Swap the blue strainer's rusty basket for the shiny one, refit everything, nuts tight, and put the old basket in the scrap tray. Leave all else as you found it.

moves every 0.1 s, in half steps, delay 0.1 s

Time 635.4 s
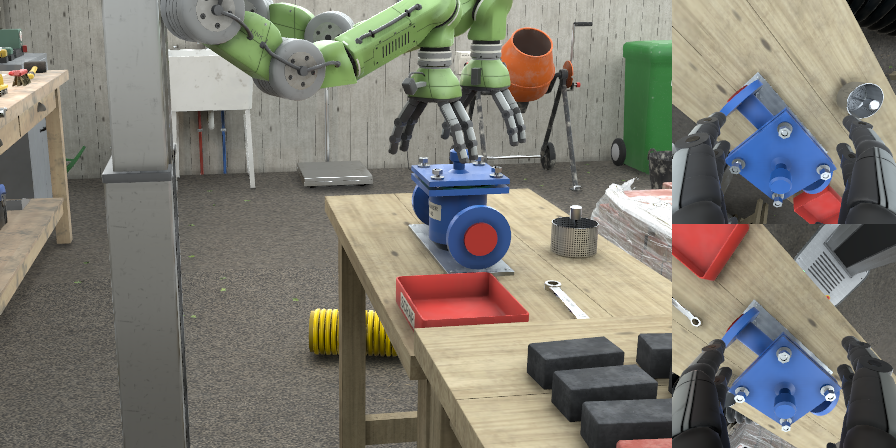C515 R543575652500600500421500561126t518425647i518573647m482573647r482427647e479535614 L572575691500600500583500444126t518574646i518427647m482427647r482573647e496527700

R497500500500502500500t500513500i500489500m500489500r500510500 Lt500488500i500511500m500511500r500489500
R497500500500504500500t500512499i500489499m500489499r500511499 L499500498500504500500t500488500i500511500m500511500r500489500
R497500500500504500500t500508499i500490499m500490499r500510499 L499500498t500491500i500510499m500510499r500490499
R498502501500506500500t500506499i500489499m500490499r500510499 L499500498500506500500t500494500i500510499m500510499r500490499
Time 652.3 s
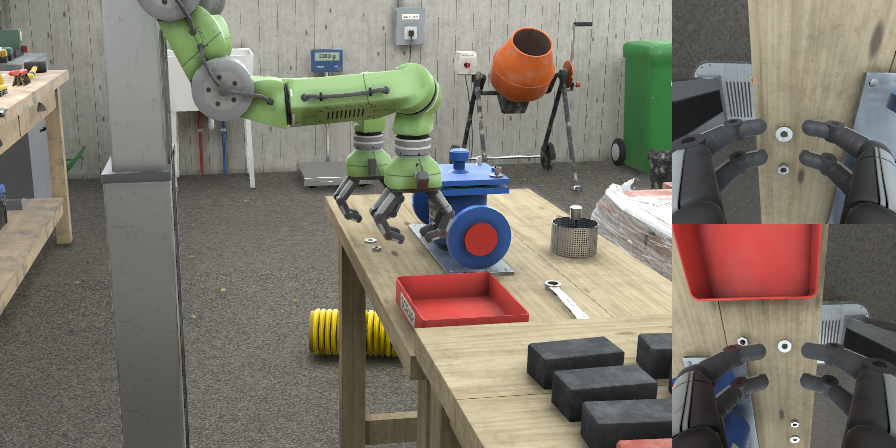C515 R531603615501600500401501486034t518475631i518525631m482525630r482475630e454540606 L515616690501600500599499513034t518525631i518475631m482475630r482525630e440550708

R502476499e506500501
R503494498501498502500t500503500i500498500m500498500r500502500 L500496500
R522470490501492502500t500502499i500498499 L500476500
R544436479500482500500t500504498i500495498m500495498r500505498e550496509 L500452500
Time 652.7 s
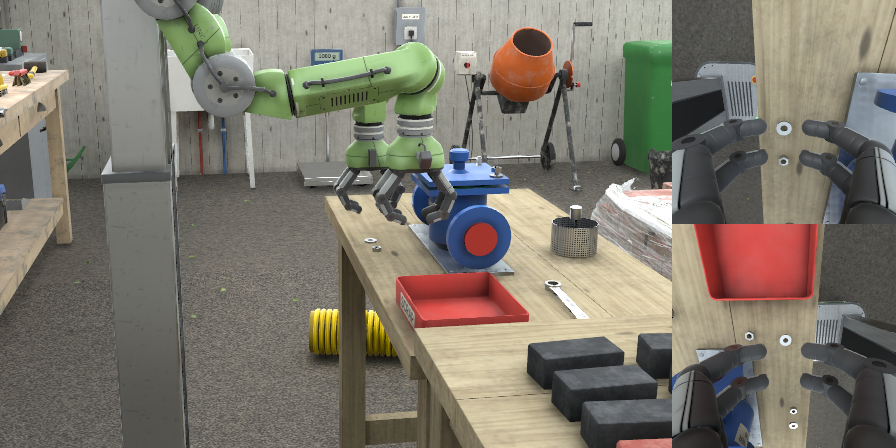C515 R533597614500600500401500484031t518477631i518524630m482524630r482476630e456539606 L515612690500600500599500513034t518525631i518475631m482475630r482525630e440549708

R568436468500472500500t500502500i500497500m500497500r500503500 L500440500
R586458462498466501500t500501499i500497499m500497499r500503499 L502438499501496502500
R596474477498462501500t500499501i500500501m500500501r500500501 L509438499501492502500
R599478502500458500500t500499500i500498500m500498500r500502500 L515440497500486500500t500497500i500502500m500502500r500498500
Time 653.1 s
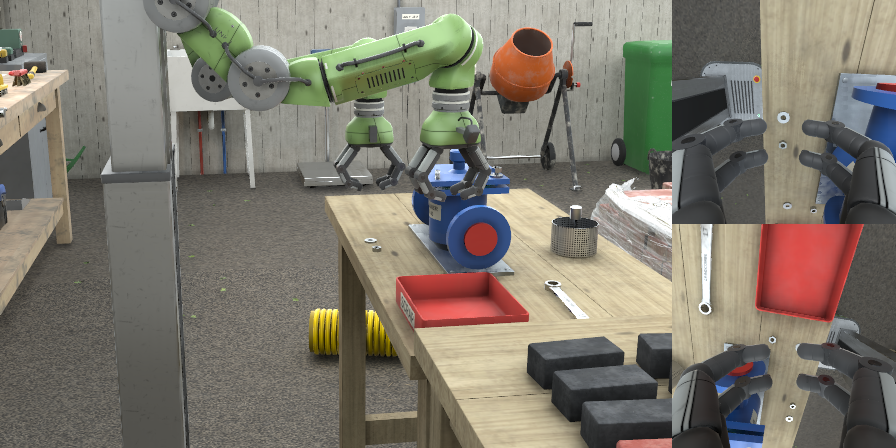C515 R550587608500600500408500461026t518479630i518521629m482520630r482480630e474537607 L516599690500600500599500516034t518525631i518475631m482475630r482525630e442546708

R583482542499462498500t500503499i500494498m500494498r500506498 L524442496500478500500t500498499i500502499
R564486577499468498500t500501501i500500501m500501501r500500501 L528446495501470502500t500496498i500506498m500505498r500495498
R544488598500474497500t500500501m500502501r500498501 L537452494501462502500t500498500i500503500m500502500r500498500
R536488604500478497500 L543458492500454500500t500499500i500503499m500503499r500497499
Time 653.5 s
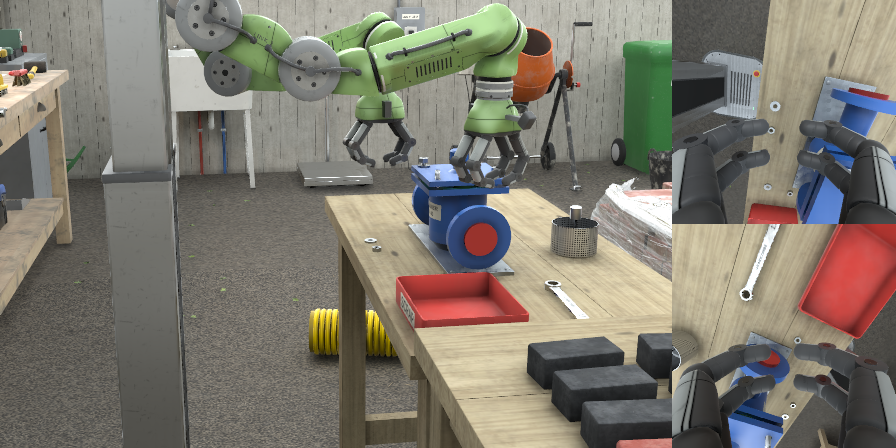C515 R565584621499600500420499440024t518480631i518519630m482519630r482481630e490533611 L523588689500600501593500537026t518521629i518479629m482479629r482521629e450544706

R533490606500480497500 L548466491500450500500t500501501i500500501m500500501r500500501
R533492606502480499500 L552474491500448500500t500500499i500502500m500502500r500498500
R532492605502480499500 L549482490500452500500t500497498i500506498m500506498r500494498
R530492599502480499500 L540488491499458498500t500499501i500499501m500500501r500500501e542488490
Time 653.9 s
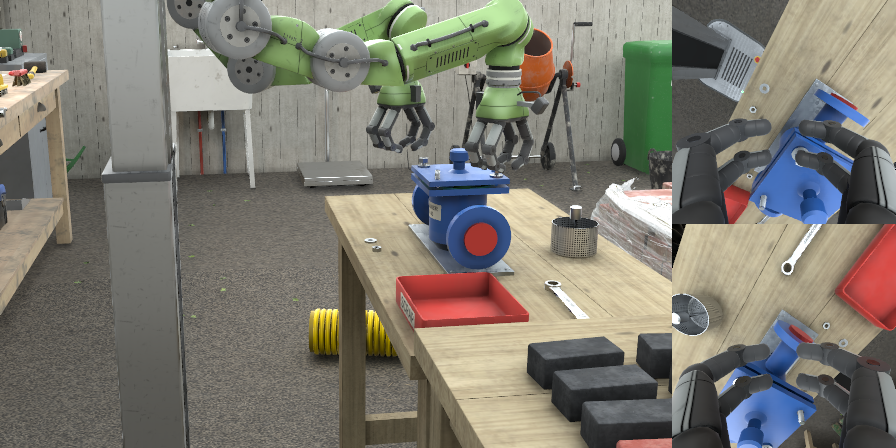C515 R573582643500600499430499429026t518479631i518520631m482521630r482479630e501531619 L533582687499600501574500568024t518521629i518481630m482481629r482519630e462542703

R523492579502484499500 L528494495499468498500i500498501m500498501r500502501e527488493
R514494559502488499500 L518494497499480498500e519492496
R503498532 L508496497500490500500e512496496
hold
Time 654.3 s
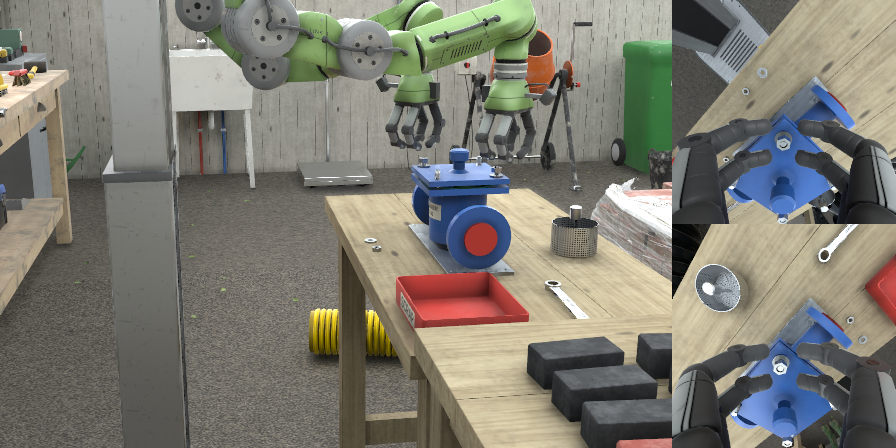C515 R577581656499600499437499423026t518479631i518520631m482521630r482479630e507527625 L538581686500600500561500579025t518521631i518480630m482479630r482521630e466540702

hold
R499500498502500499500
hold
R498500501500502500500
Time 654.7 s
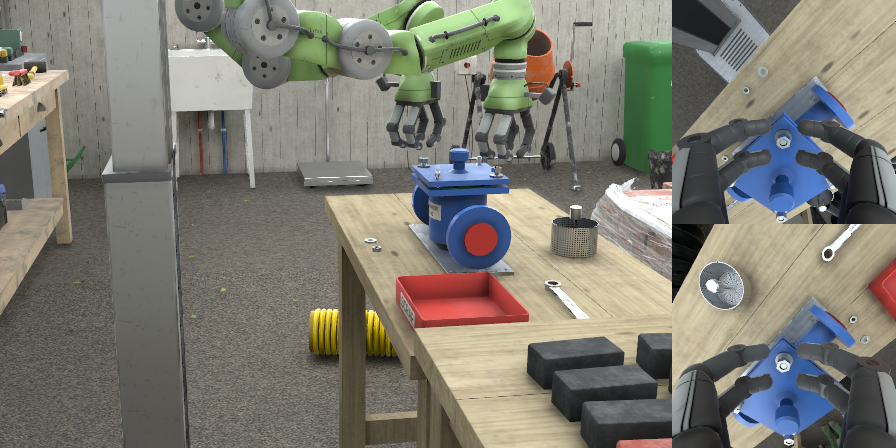C515 R577581656500600500437500423026t518479631i518520631m482521630r482479630e507528625 L538581686499600500561500579025t518521631i518479630m482479630r482521630e466540702

R497502500500514500500 L498504501499510498500
R493506497500528500500 L500508503499520498500
R493508497500534500500 L500508503500522500500
R495508496500530500500 L500508503500520500500
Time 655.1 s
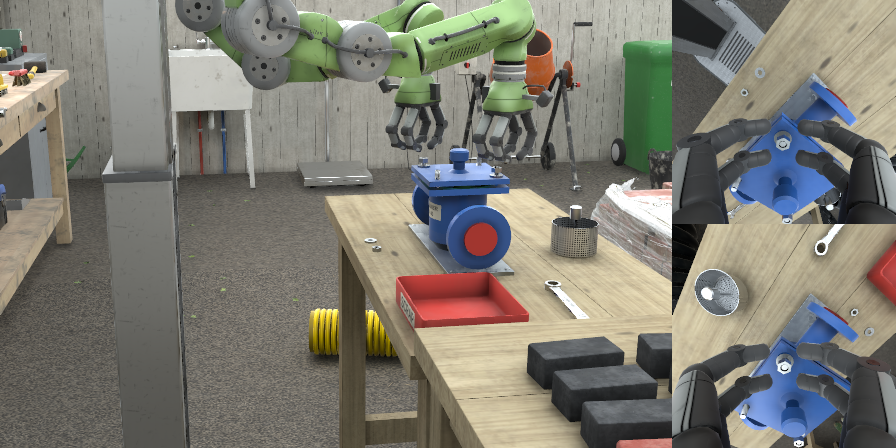C515 R576582656500600500425500434026t518479631i518520631m482521630r482479630e506529625 L539583686500600500569500572025t518521631i518479630m482479630r482521630e466541702

R498512497500518500500 L498512501500514500500
R499518498 L497518500
R497520500 L497520500
R497518500 L500516500
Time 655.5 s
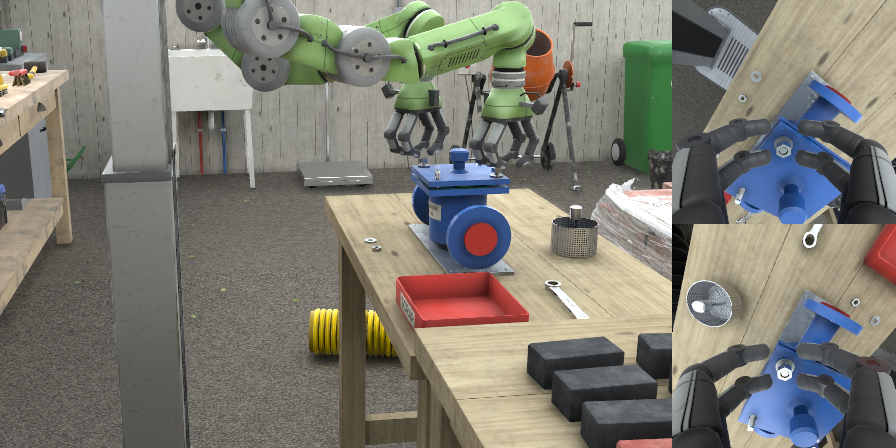C515 R576586655500600500420500440026t518479631i518520631m482521630r482479630e506531624 L539586687500600500574500568025t518521631i518479630m482479630r482521630e466542702

R497512500 L499510498
Rt500503500i500498500m500498500r500502500 L497504500t500497499i500502500m500502500r500498500
R497500500t500506500i500495500m500495500r500505500 L497502500t500494499i500505500m500507500r500495500
R497500500 L497502500t500495500m500510500
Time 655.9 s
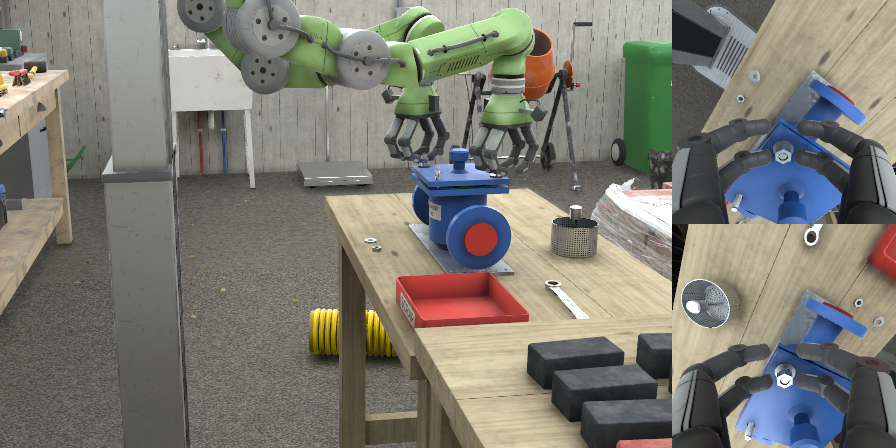C515 R576588655500600500420500440021t518482631i518519631m482519630r482481630e506532624 L539588687500600500573500568021t518518630i518481630m482481630r482519631e465543702

Rt500504500i500495500m500495500r500505500 Li500505500m500505500r500495500
Rt500503500i500495500m500495500r500505500 Lt500498500i500505500m500499500r500495500
Ri500495500m500495500r500505500 Lt500498500i500505500m500499500r500499500
R498500501t500503500m500501500r500499500 L498500501t500497500m500499500r500501500
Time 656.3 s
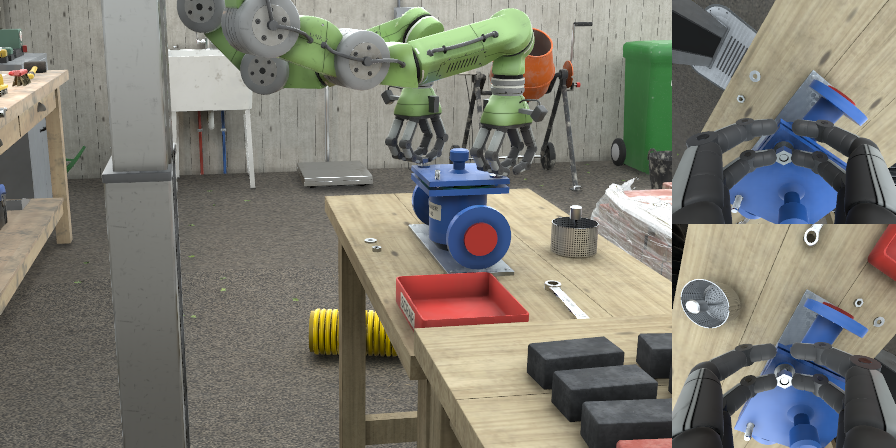C515 R576588655500600500420500440011t518486631i518513631m482515631r482485631e506532624 L539588686500600500573500568011t518514631i518487630m482484631r482515631e465543702

Rt500499499i500499499m500498499r500502499 Lt500501500i500501500m500501500r500499500
Rt500501498i500497497m500494497r500505497 Lt500500499i500502498m500504498r500495498
Rt500503497i500493496m500490495r500510495 Lt500498497i500505496m500508496r500491496
Rt500505497i500492495m500488494r500511494 Lt500495496i500509495m500511494r500489494
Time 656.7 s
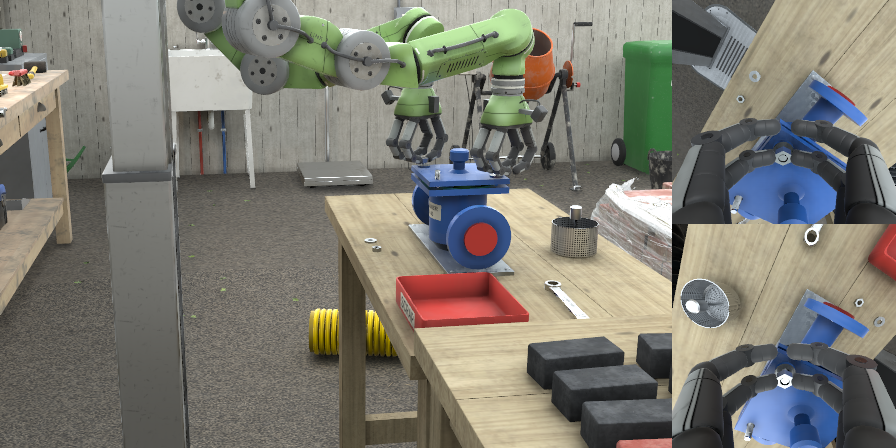C515 R576588655500600500420500440005t518488629i518509628m482515631r482486630e506532624 L539588687500600500573500568007t518513630i518490629m482485630r482514630e465543702

Ri500494497
Lt500497499i500504498r500490495
R497498500 Lt500499500
Rt500499501i500501501m500491496r500508496 Li500501500
R497498500t500496502i500506503m500497499r500503499 Lt500503502i500496502m500505498r500495498
Ri500505502m500496498r500504498 Lt500504502i500494503m500502499r500498499
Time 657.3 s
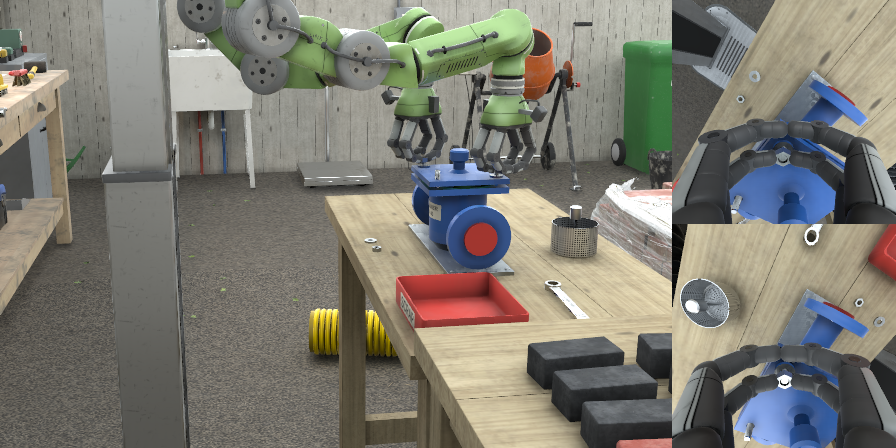C515 R576588655500600500420500440000t518490628i518505627m482514630r482486630e506532624 L539588687500600500573500568000t518510627i518496626m482485630r482513630e465543702

Rt500500499i500499500m500492496r500508496 Lt500502501i500497501m500505498r500494497
R497498500t500504498i500495497m500489494r500511494 Lt500497498i500503498m500510495r500490495
R497490500t500504498 L499492498i500505497
R497474500r500510495 L497482500r500490495
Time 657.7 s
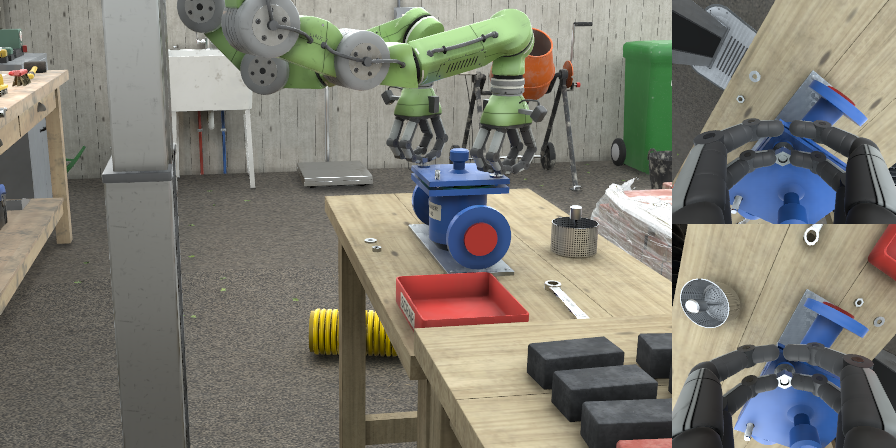C515 R576588655500600500420500440000t518490627i518505626m482514630r482486630e506532624 L539588687500600500573500568001t518511628i518494627m482485630r482513630e465543702

R487464495500504500500i500499500 L493470505502504499500t500499500i500502499
R460464484500512500500t500499501i500500501m500491496r500508496 L484464511502510499500i500501500
R433474474500518500500t500495502i500506503m500497499r500503499 L469468522500520500500
R413486466500522500500t500498501i500502501m500494497r500506497 L448482537500534500500
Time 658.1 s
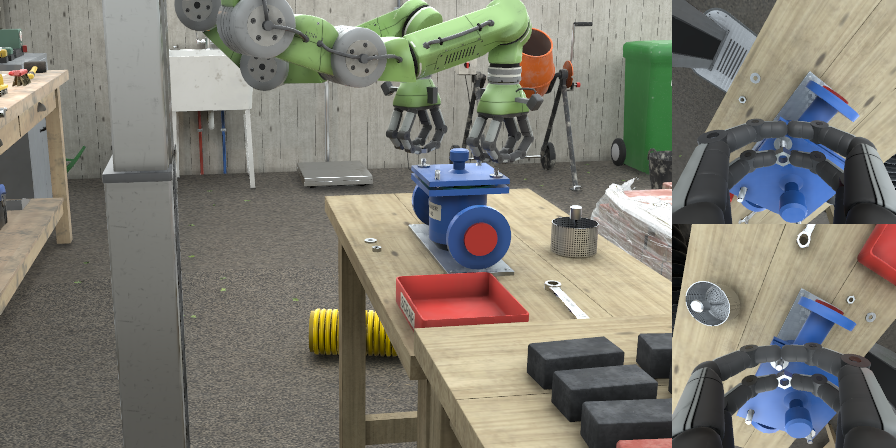C515 R571581653500600500417500445000t518490628i518505627m482514630r482486630e499532621 L537582688500600500577500564000t518509627i518495626m482485630r482513630e462540703

R402496461500524500500t500501499i500498499m500490495r500510495 L433494547500542500500
R399500461498526501500t500504498i500495497m500489494 L428502550500546500500
R401502459500528503500i500496498r500511495 L432512550501546502500
R401506459500528503500t500501500 L440528547501542502500
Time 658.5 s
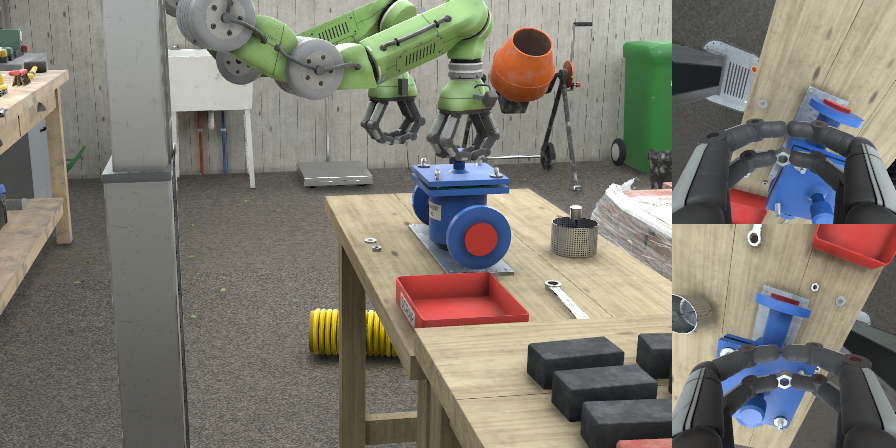C515 R551580645501600501408501461000t518490627i518505626m482514630r482486630e480536613 L523581698501600499593500537000t518509628i518495626m482485630r482513630e447538706

R404514460500526503500 L450546540501536502500
R408530462500524503500t500497502i500504502m500495498r500505498 L463564528502526499500
R417550465500522503500i500505502m500496498r500504498 L477576516502516499500
R432572472498518501500t500499500i500501500m500492496r500508496 L490582507
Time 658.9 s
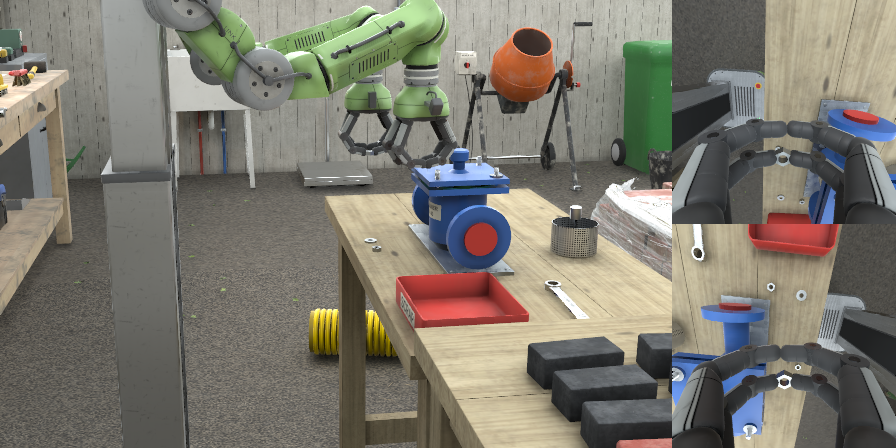C515 R531584637501600501402501479000t518489628i518506627m482514630r482486630e461540604 L514592706500600500599500515000t518509628i518495626m482485630r482513630e437541705

R453588482498512501500t500503498i500496498m500489494r500511494 L497584502
R476598490498506501500 L500584500
R491602497t500502499 L502584499
R497604500500502500500m500490495r500510495 L500584500
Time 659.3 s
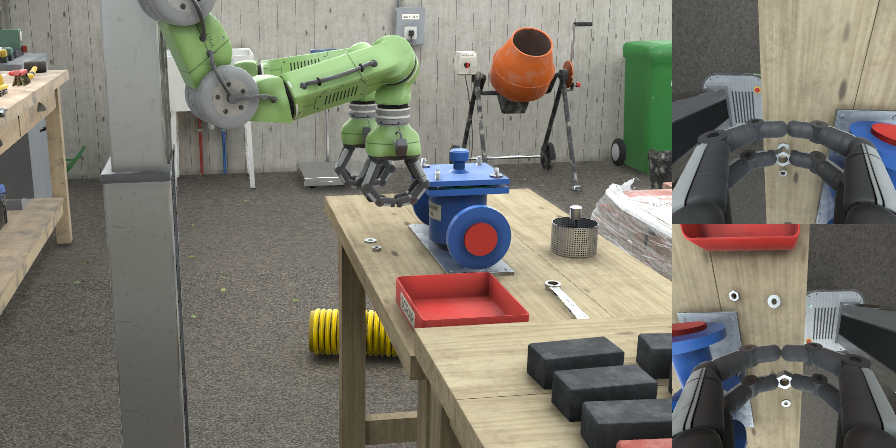C515 R523603634500600500401500486000t518491627i518504626m482514630r482486630e453546601 L513610706500600500599500513000t518509628i518495626m482485630r482513630e437546705

R498598501t500499500i500501500m500491496r500508496 L500576500
R499588498t500496502i500506503m500497499r500503499 L498562501
R499572498t500497502i500505503m500496499r500504499 L498548501
R500550500t500501500i500500501m500492496r500508496 L497534500
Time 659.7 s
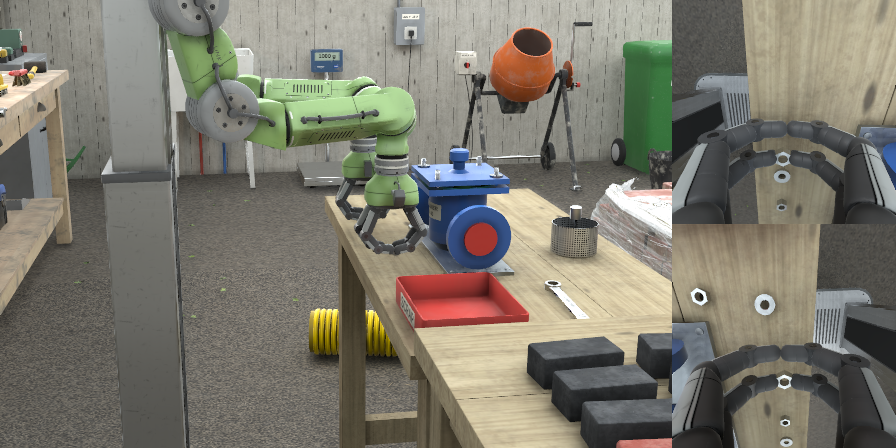C515 R523624634500600500401500487003t518488628i518507627m482514630r482486630e454550601 L513625706500600500599500513000t518509628i518495626m482485630r482513630e438549705

R498530501t500501499i500498499m500492496r500508496 L499520498t500501500i500500499m500509496r500491496
Rt500498500i500503500m500497498r500503498 L500508500500500500500t500504502i500494502m500503498r500497498
Rt500492502i500511502m500504500r500496500 Lt500509503i500487504m500497500r500505500
Rt500491502i500514503m500507500r500493500 Lt500510503i500485505m500494501r500508501
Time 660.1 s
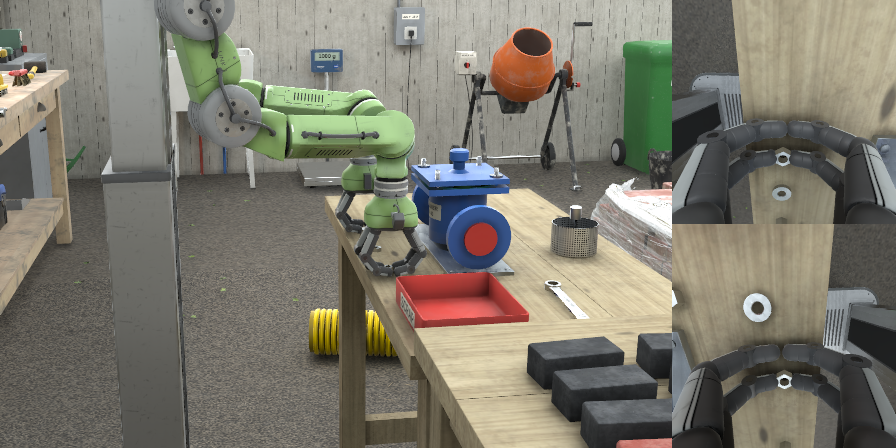C515 R523629634500600500401500487005t518487628i518508628m482515630r482485630e455551601 L513629706500600500599500513003t518512629i518493627m482485630r482514630e438550705

R500500500m500507500r500493500 Li500489503m500494501r500508501
Rm500504500 Li500494501r500505501
Rr500498500 Lr500502500
Lt500501500
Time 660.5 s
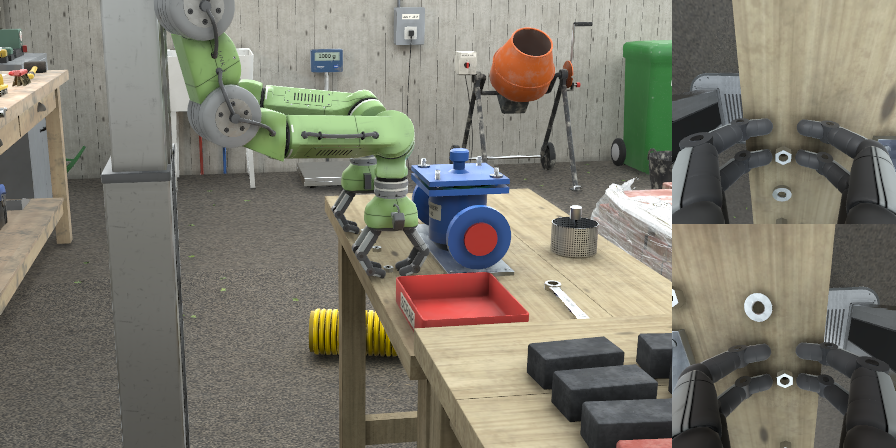C515 R523629634500600500401500487025t518479630i518521631m482521630r482478630e455551601 L513629706500600500599500513025t518521631i518480631m482479631r482521631e438550705

Rr500501500
Lr500499500
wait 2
R499474498 L499486498
R499446498 L499470498
R498418501 L499450498
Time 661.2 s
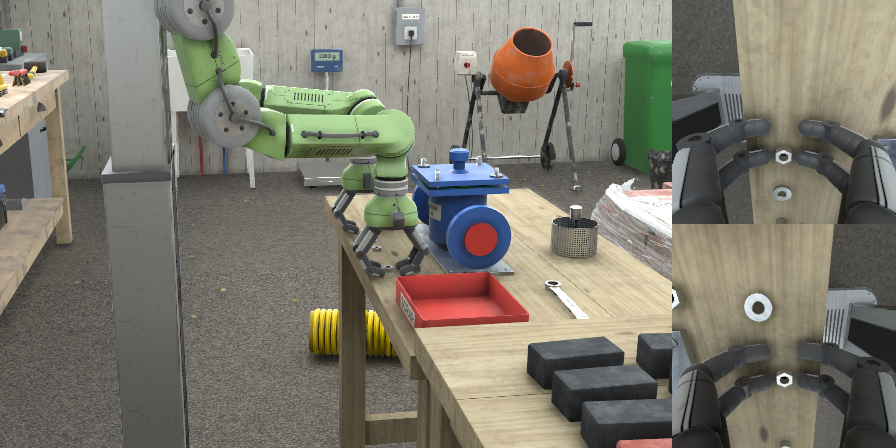C515 R523625634500600500401500487026t518479630i518521631m482521630r482479630e454550601 L513627706500600500599500513026t518521631i518479631m482479631r482521631e438549705

R498400501 L500438500t500502500i500497500m500498500r500503500
R501388502500498500500 L504430495500494500500t500504500i500496500m500496500r500504500
R507388503501496502500t500497500i500503500m500503500r500497500 L512428489500488500500i500496500r500504500
R527396511500490503500t500496500i500504500m500504500r500496500 L523432481500478500500
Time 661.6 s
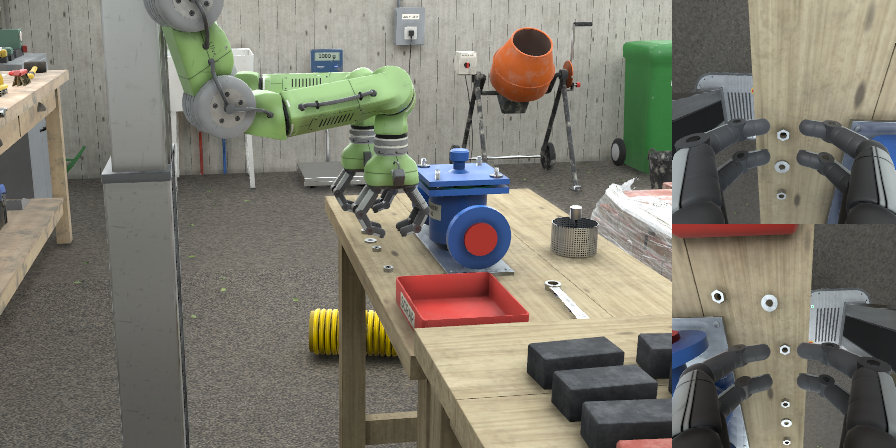C515 R523604634501600501401501486026t518479630i518521631m482521630r482479630e453545601 L514614705501600500599499516031t518524631i518477631m482476631r482523631e437546705

R547406518498482501500 L533438474498470501500
R571426528498472501500 L542442469500464503500
R588448536498464501500 L545446464501462502500
R599468541500462500500 L545448464500462500500
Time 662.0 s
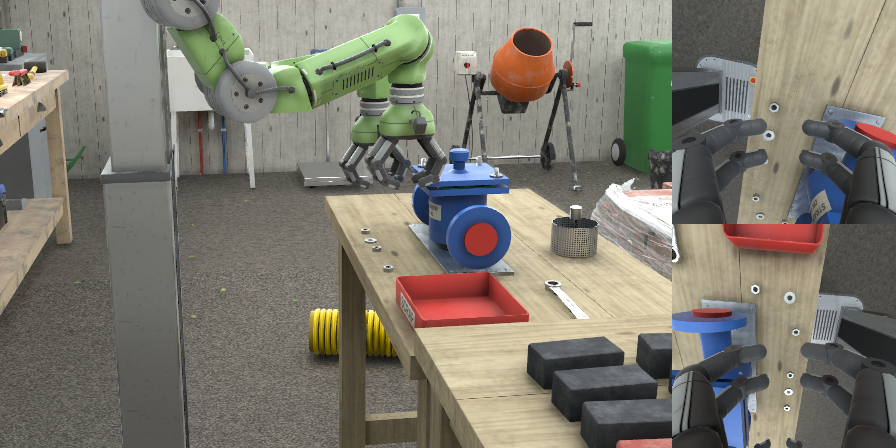C515 R534587638500600500404500470033t518476630i518525631m482525630r482476630e469540608 L521601700500600500592500538034t518525631i518475631m482475631r482525631e446545706

R602482541500460500500 L544448465498460501500
R602488541502458499500 L542448466498460501500
R602488541502458499500 L541448464500460500500
R599490541500460497500 L538450466500464500500
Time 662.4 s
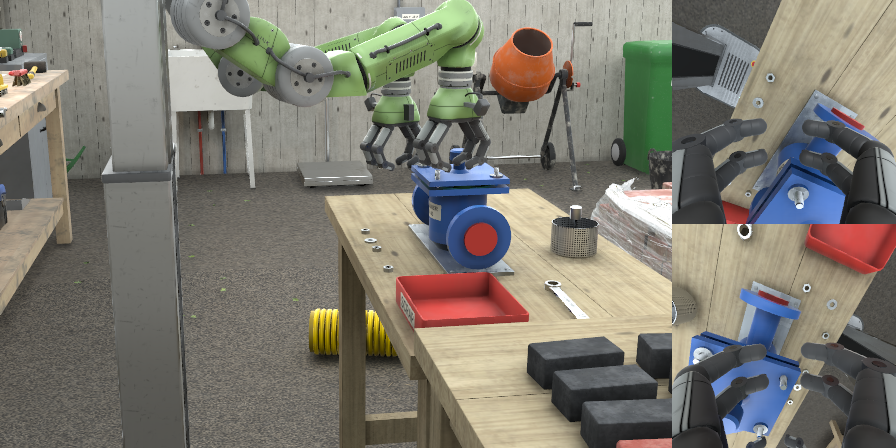C515 R556583647499600500417499444033t518476630i518525631m482525630r482475630e491535618 L531590692500600500577500563034t518525631i518475631m482475631r482525631e458543704

R595490541500462497500 L533456470499468498500
R574492533500468497500 L524468478499476498500
R552494522502478496500 L517478486500484500500
R525498512502488496500 L506488491
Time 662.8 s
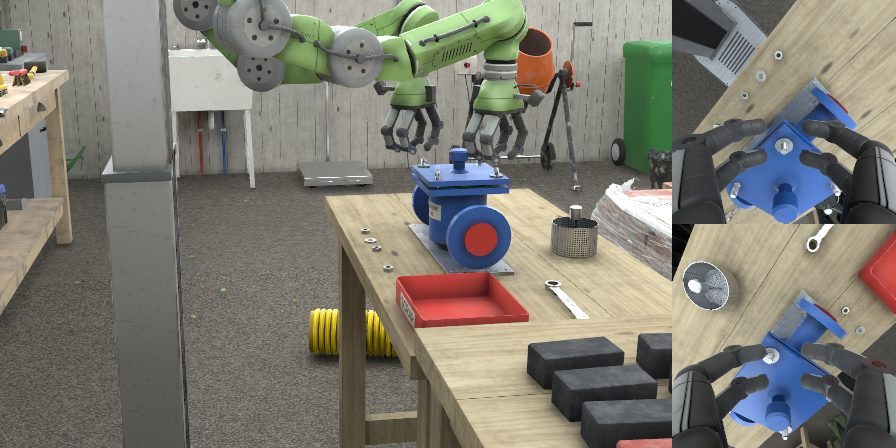C515 R575581655499600499434499425033t518476630i518525631m482525630r482475630e506529625 L538582687500600500562500578034t518525631i518475631m482475631r482525631e465541702

hold
hold
hold
hold
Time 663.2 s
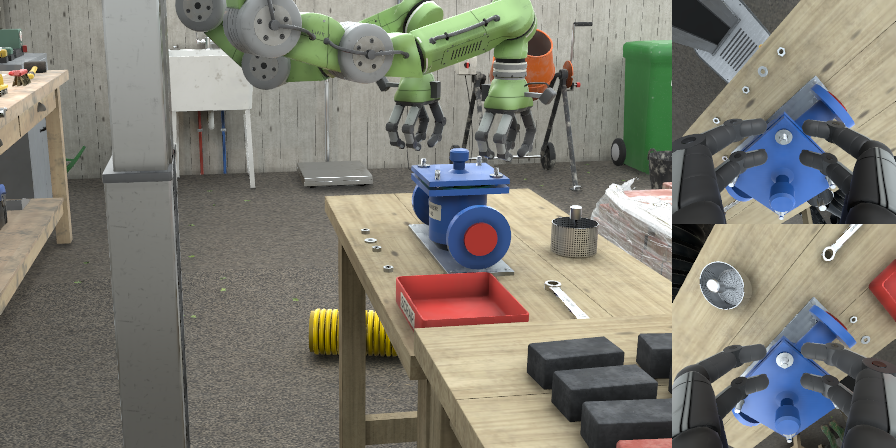C515 R577581656500600500437500423033t518476630i518525631m482525630r482475630e507529625 L538581686500600500561500579034t518525631i518475631m482475631r482525631e466541702

hold
R500502500 L501500502
hold
hold
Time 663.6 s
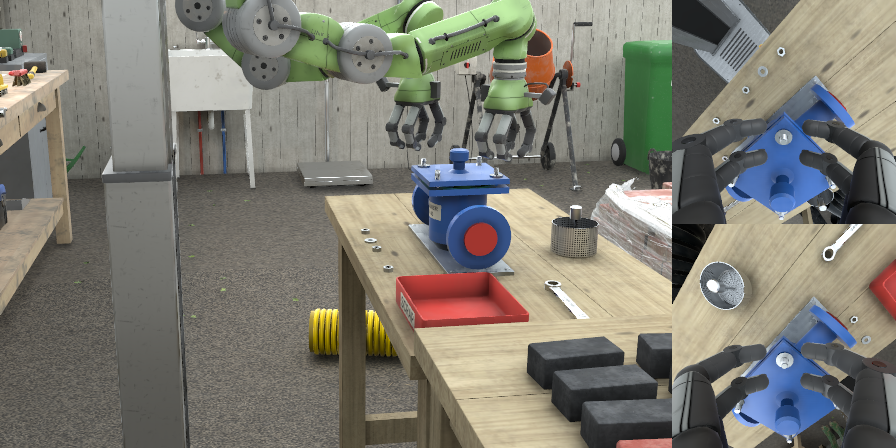C515 R577581656500600500437500423033t518476630i518525631m482525630r482475630e507529625 L538581686500600500561500579034t518525631i518475631m482475631r482525631e466541702

hold
R496508498 L497506500
R496516498 L497516500
R496524498 L497524500e494506502
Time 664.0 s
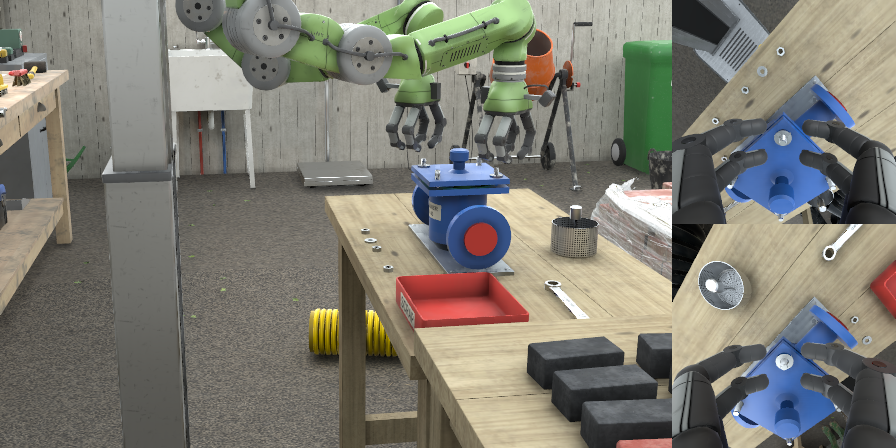C515 R577583656500600500437500423033t518476630i518525631m482525630r482475630e506530625 L538583686500600500561500579034t518525631i518475631m482475631r482525631e466541702

R499528498500500500500 L499528498
R497530500 L497528500
R497524500 L497524500499500498500
R497514500 L497514500
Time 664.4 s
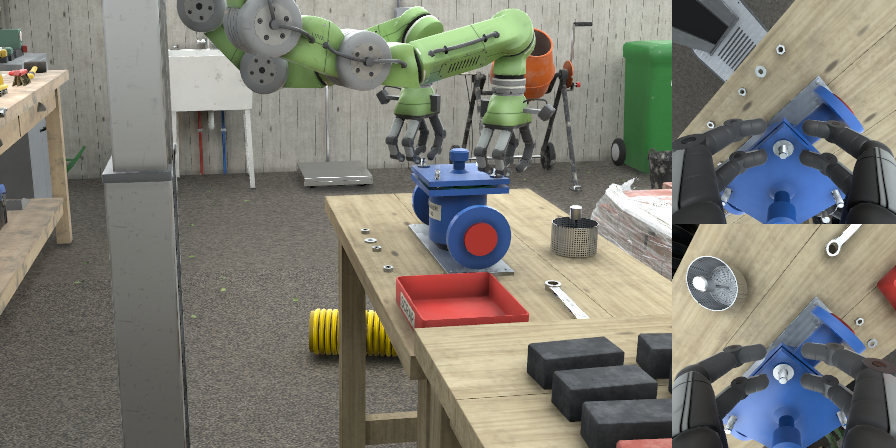C515 R577589656500600500437500423033t518476630i518525631m482525630r482475630e506533625 L538589686500600500561500579034t518525631i518475631m482475631r482525631e465543702

Rt500505500i500497500m500497500r500503500 L497506500t500495500i500503500m500503500r500497500
R499502498t500507500i500491500m500492500r500508500 L497502500t500493500i500509500m500509500r500491500
Ri500490500m500489500r500510500 L497502500i500511500m500511500r500489500
Ri500495500m500495500r500505500 Li500505500m500505500r500495500
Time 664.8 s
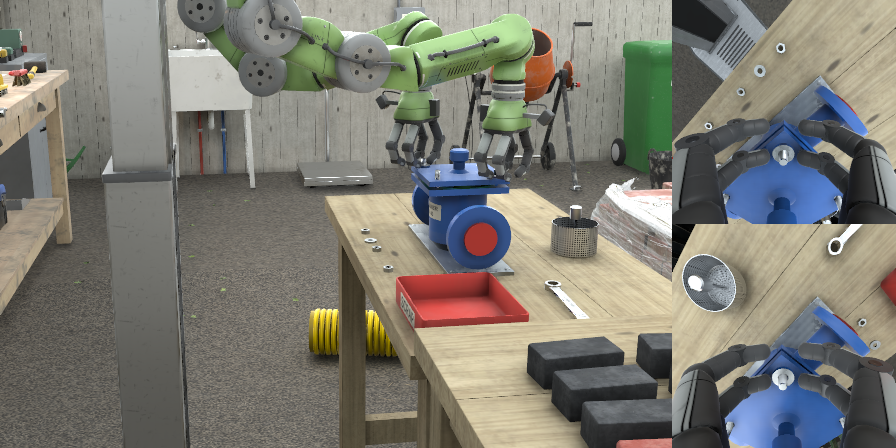C515 R577590656500600500437500423021t518482630i518518631m482519631r482481631e506533624 L538590686500600500561500579021t518519631i518482631m482481631r482518631e464544702

R498498501i500496500m500495500r500499500 Li500504500m500505500r500496500
Rm500499500r500499500 Lt500499500m500500499r500500499
Rt500502501m500499500 Lt500497500
Rt500499500m500499499r500501499 Lt500499499m500501499r500499499
Rt500501499i500496498m500496498r500505498 Li500504498m500505498r500495498
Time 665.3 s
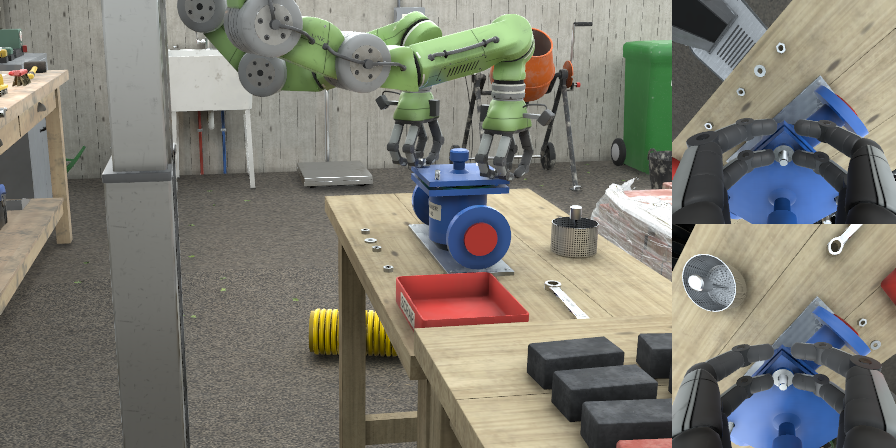C515 R577590656500600500437500423015t518483631i518515631m482516631r482481631e506533625 L538590686500600500561500579015t518516631i518485631m482483630r482517630e464544702

Rt500501498i500495497m500494497r500506497 Lt500499498i500505497m500507497r500493497
Rt500503499i500495498m500494498r500507498 Lm500506498r500494498
Ri500496499m500493498 Lt500498499i500503498m500507497r500493497
Rt500502499i500497499m500493497r500507497 Li500502499m500508497r500492497
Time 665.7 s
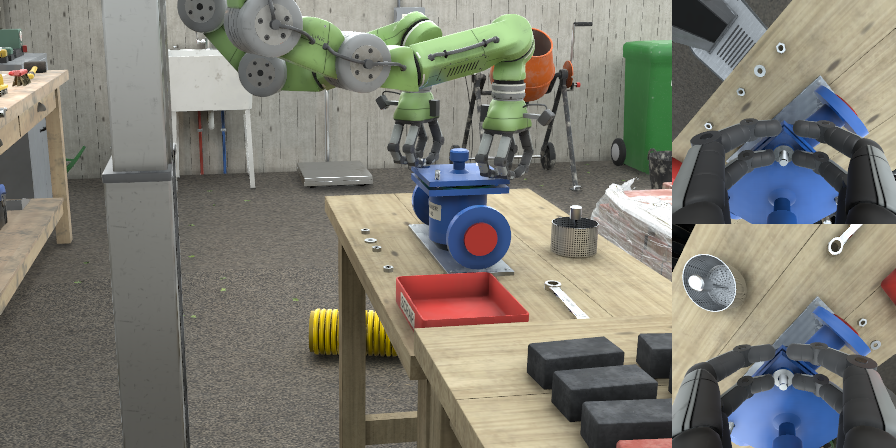C515 R577590656500600500437500423007t518486629i518509628m482516631r482482631e506533625 L538590686500600500561500579008t518515629i518491628m482483630r482517630e464544702

Rt500502499m500492496r500508496 Lt500498499i500503499m500509496r500491496
Ri500497498m500491496r500509496 Li500503499
Rt500502499m500490495r500510495 Lt500498499m500510495r500490495
Ri500497498m500489495r500511495 Li500503499m500511495r500489495
Rt500499503i500508504m500498500r500505500 Lt500498500i500502499
Rt500498503i500508504 Lt500499500
Rr500506500 L497500500t500501503i500492504m500503500r500497500
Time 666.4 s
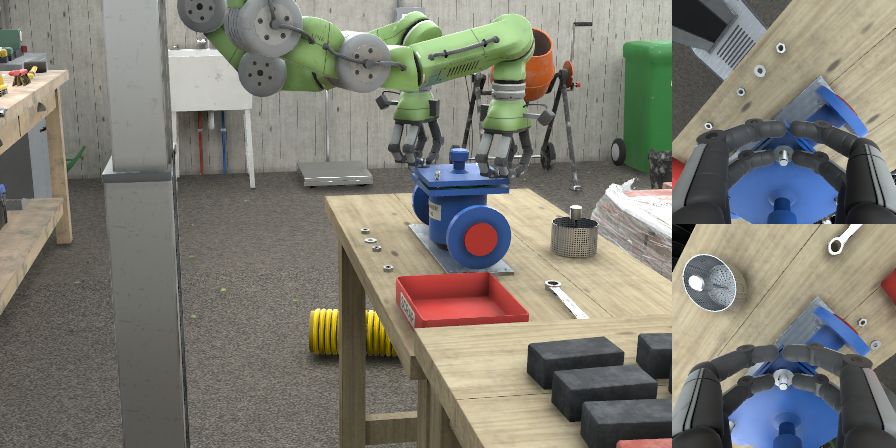C515 R577590656500600500437500423008t518487630i518511629m482516631r482482631e506533625 L538590686500600500561500579001t518512628i518495626m482483630r482517631e464544702

Rm500497499r500506499 Lt500502503m500504500
Rm500496499r500507499 Lr500496500
Rr500507498 Lm500505499
Rm500495498 Lm500505499r500495499
